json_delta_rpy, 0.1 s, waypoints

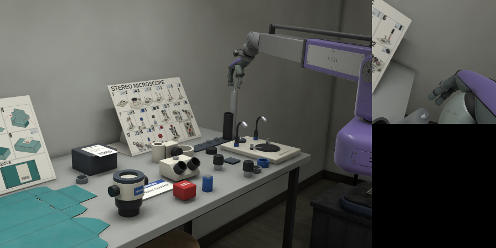R 754 -540 251, 0 0 -100, 87 -50 0, 44, tips 15 18 122, 24 77 123, 6 77 123, -9 31 79, -18 32 70. Base. Camera -48 1162 530, 51 -82 -24, -85 -53 3

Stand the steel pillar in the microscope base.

{"arm": {"position": {"x": -0.1, "y": 0.4, "z": -22.3}, "rotation": {"roll": -0.3, "pitch": -0.1, "yaw": -0.1}, "thumb": {"thumb_x": 0.1, "thumb_y": 0.5, "thumb_z": 0.0}, "index": {"index_x": 0.0, "index_y": -0.8, "index_z": 0.0}, "middle": {"middle_x": 0.0, "middle_y": -0.8, "middle_z": -0.1}, "ring": {"ring_x": 0.0, "ring_y": -0.1, "ring_z": -0.3}, "little": {"little_x": 0.3, "little_y": 0.4, "little_z": 0.7}}, "base": {"forward": 0.5, "left": 0.2, "turn_left": 0.0}}
